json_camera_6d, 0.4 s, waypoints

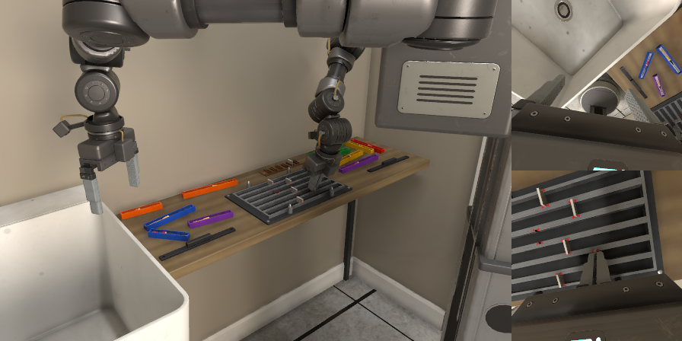R 179 46 1301, -19 74 64, 80 -26 54, 3. L -274 45 828, 2 91 41, 33 -39 86, 110. Base. Camera 597, -2 -91 -41
{"right": {"position": [0.179, 0.046, 1.301], "rotation": [-0.572, -0.616, 0.541, 0.797, -0.261, 0.544], "gripper": 0.003}, "left": {"position": [-0.274, 0.045, 0.828], "rotation": [-0.944, -0.116, 0.307, 0.328, -0.389, 0.861], "gripper": 0.110}, "base": [0.000, 0.000, 0.000]}

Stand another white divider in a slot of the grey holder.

{"right": {"position": [0.178, 0.047, 1.301], "rotation": [-0.572, -0.617, 0.541, 0.797, -0.261, 0.545], "gripper": 0.015}, "left": {"position": [-0.274, 0.045, 0.828], "rotation": [-0.944, -0.116, 0.307, 0.328, -0.389, 0.861], "gripper": 0.110}, "base": [0.000, 0.000, 0.000]}
